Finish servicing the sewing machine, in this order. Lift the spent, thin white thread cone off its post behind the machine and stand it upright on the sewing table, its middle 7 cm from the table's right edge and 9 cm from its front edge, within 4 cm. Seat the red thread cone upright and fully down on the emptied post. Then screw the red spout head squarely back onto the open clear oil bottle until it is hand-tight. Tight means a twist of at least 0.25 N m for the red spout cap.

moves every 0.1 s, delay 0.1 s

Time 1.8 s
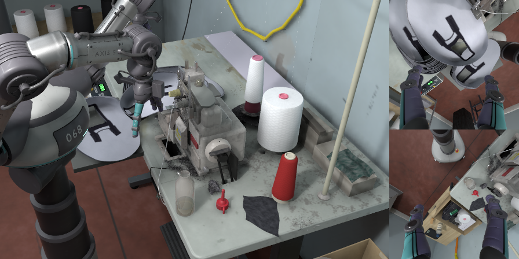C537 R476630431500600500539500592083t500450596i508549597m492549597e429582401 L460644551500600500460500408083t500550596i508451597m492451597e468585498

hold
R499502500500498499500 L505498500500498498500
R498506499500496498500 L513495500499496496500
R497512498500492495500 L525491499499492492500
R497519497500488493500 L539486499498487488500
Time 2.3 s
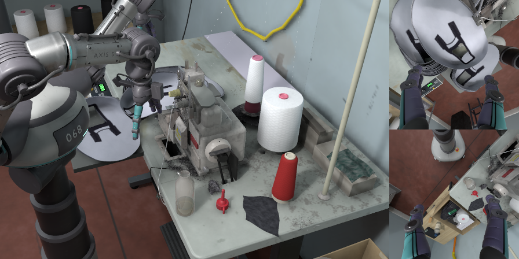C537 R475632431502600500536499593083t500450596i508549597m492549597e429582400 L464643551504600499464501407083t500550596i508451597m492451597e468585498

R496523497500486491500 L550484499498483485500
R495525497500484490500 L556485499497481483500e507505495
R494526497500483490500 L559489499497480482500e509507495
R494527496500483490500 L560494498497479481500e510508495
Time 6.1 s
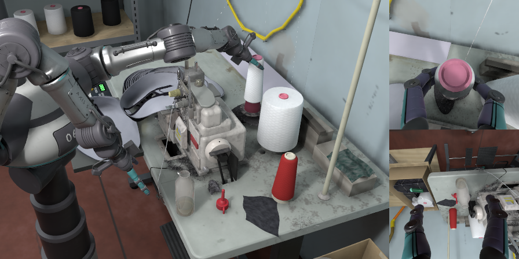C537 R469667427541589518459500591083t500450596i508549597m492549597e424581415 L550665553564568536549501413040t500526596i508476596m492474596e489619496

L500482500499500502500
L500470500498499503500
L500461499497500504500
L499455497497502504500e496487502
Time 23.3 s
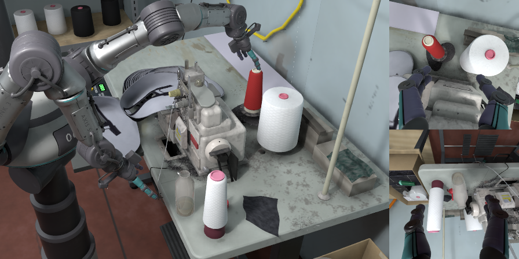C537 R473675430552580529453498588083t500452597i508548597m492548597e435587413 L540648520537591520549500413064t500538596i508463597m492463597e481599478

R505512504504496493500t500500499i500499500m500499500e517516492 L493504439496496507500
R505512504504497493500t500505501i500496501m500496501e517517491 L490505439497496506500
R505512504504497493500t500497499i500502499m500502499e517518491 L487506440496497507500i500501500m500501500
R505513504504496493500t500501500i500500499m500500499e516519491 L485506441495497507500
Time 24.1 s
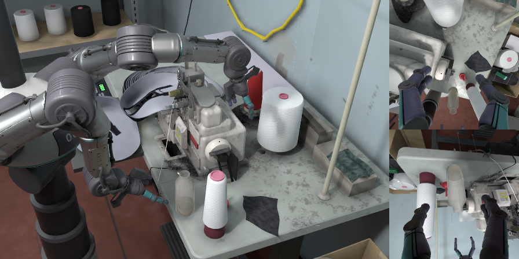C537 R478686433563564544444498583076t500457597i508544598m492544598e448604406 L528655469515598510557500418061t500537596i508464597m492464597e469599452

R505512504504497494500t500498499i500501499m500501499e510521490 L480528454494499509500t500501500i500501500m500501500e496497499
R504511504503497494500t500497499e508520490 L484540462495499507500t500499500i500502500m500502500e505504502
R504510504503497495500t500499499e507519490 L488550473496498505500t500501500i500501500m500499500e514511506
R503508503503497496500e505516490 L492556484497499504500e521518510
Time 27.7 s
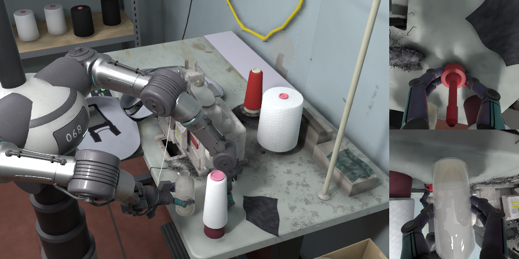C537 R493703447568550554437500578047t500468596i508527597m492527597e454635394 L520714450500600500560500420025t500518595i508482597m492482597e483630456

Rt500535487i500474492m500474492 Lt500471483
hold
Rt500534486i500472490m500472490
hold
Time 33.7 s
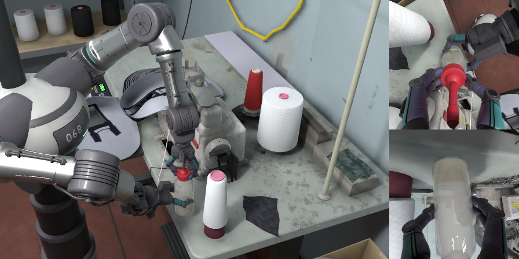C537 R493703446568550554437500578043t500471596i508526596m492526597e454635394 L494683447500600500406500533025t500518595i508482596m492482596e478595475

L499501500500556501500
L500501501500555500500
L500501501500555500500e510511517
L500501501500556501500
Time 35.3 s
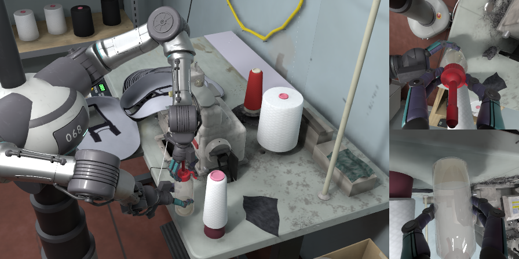C537 R494703446568550554438500579043t500471596i508526597m492526597e454635395 L494684447500600500584500554025t500518595i508482596m492482596e486605489

hold
hold
L500501500
hold
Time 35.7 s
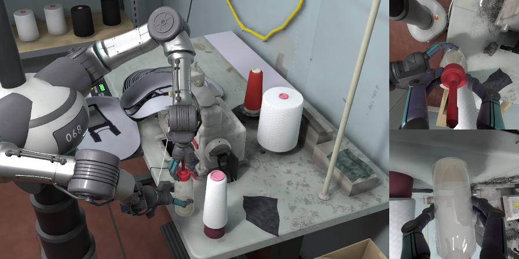C537 R493703446568550553438500579043t500471595i508526597m492526597e454635395 L494684447500600500586500551025t500518595i508482596m492482596e486606489

L499501500501503500500
L499501500501507500500
L499501500500511500500
L499501500500515500500
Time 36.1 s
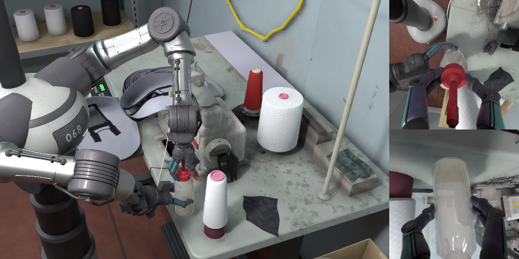C537 R493703446568550553438500579043t500471595i508526597m492526597e454635395 L494684447500600500590500544025t500518595i508482596m492482596e486606489

L499501501500518500500
L500501501500513500500
hold
Lm500523490
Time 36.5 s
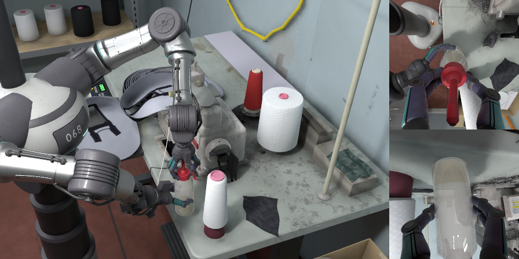C537 R494703447568550553438500579043t500472595i508527597m492526597e454635395 L494684447500600500596500530025t500518595i508481596m492483596e486606490

L499501500
L500500500500500500500
hold
hold
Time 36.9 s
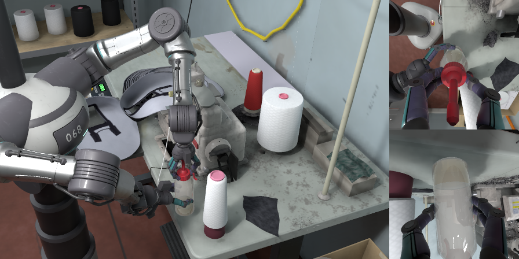C537 R494703447568550553438500579043t500472595i508527597m492526597e454635395 L494684447500600499595500530025t500518595i508481596m492483596e486606490

hold
L500500500500500500500
hold
hold
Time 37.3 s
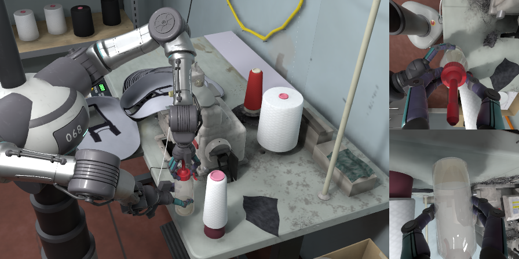C537 R494703447568550554438500579043t500472595i508527597m492526597e454635395 L494684447500600499595500531025t500518595i508481596m492483596e486606490

hold
Rt500531489i500472491m500472491 Lt500472485i500526488m500522490
Rt500516497i500486497m500486497 Lt500485495i500513496m500511497
Rt500499500i500500501m500500501 Lt500501500i500500501m500500501
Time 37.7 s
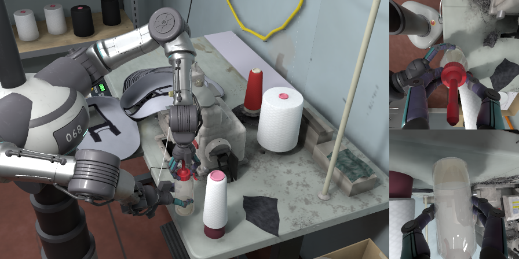C537 R494703447568550554438500579044t500472595i508527597m492527597e454635395 L494684447500600499595500531025t500518595i508481596m492483596e486606490

Ri500501500m500501500 Li500499500m500499500
hold
Rt500499500i500500499m500500499 Lt500500499m500499500
Ri500501500m500501500 Lt500501500i500499500m500498500
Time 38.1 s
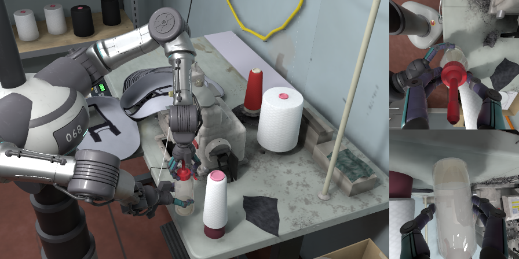C537 R494703447568550554438500578048t500470595i508529597m492529597e454635394 L494684447500600499595500530029t500521595i508479597m492482596e486606490

Rt500495500i500505500m500505500 Lt500505500i500495500m500494500
Rt500494501i500506500m500506500 Lt500506500m500492500
Rt500496501 Lt500504500i500497500m500494500
Ri500502500 Lm500497500
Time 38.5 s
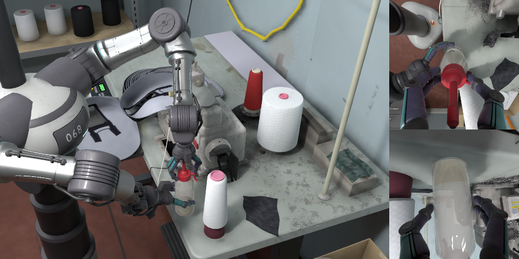C537 R494703447568550554437500578059t500464596i508534597m492534597e454635394 L494684447500600499595500530039t500526595i508475597m492475596e486606490

Rm500501500
Rt500501500m500499500
R498498498t500498500i500503500m500503500 L499496500500499500500t500503500i500497500m500497500
R494495495i500501500m500501500 L499491501501498500500t500500501i500499500m500500501
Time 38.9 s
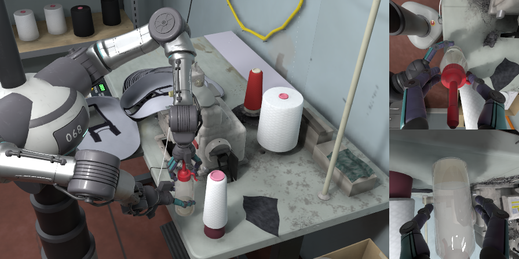C537 R493703446568550554437500578059t500464596i508535597m492535597e454635394 L494683447500600499595500531040t500526595i508475597m492474596e486606490

R490492492t500496500i500504500m500504500 L499482501501495500500t500504500i500496500m500497500
R486490490t500494500i500506500m500506500 L499471500500490500500t500506500i500494500m500494500
R482487487m500506500 L499461500500486499500t500506500
R478484483 L500454500500484500500
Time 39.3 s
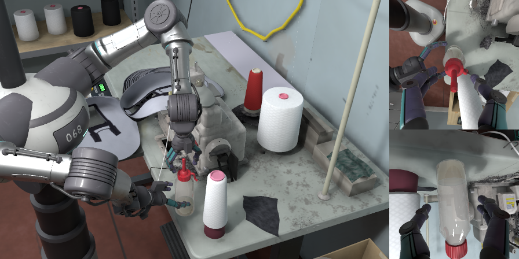C537 R488698442568550554437500578071t500459596i508540597m492540597e454629390 L494672447501600500590499543051t500532596i508469597m492469597e482600493

R476482481 L500455500500484500500
R477483482 L500459500500486500500e488486509
R482487486 L499468500500489500500
R487491491e495493488 L500478500500493500500
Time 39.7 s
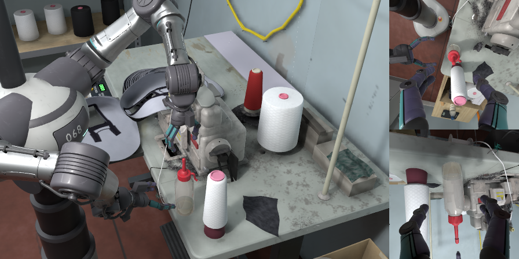C537 R478692435568550554437500578073t500457596i508542597m492542597e451622384 L494655447501600500579500561054t500533596i508468597m492468597e477593496

R493494495 L500488500500496500500
R497497498
L500499500
hold
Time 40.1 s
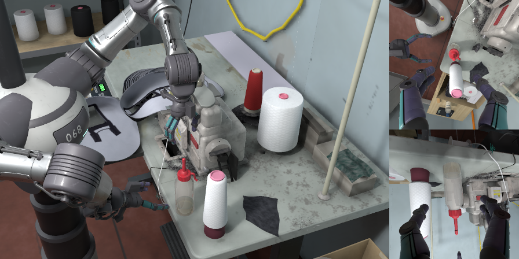C537 R476690433568550554437500578073t500457596i508542597m492542597e450621382 L494652447500600500577500564054t500533596i508468597m492468597e476592497

hold
hold
hold
R500500500
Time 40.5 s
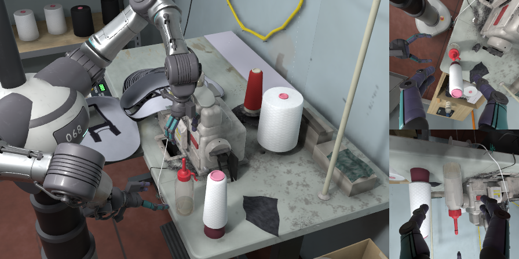C537 R476690433568550554437500578073t500457596i508542597m492542597e450621382 L494652447500600500577500564054t500533596i508468597m492468597e476592497

hold
hold
hold
hold
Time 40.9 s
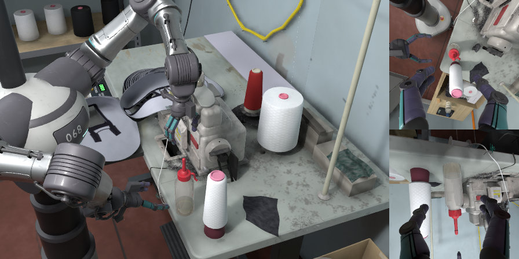C537 R477690433568550554437500578073t500457596i508542597m492542597e450621382 L494652447500600500577500564054t500533596i508468597m492468597e476592497

done
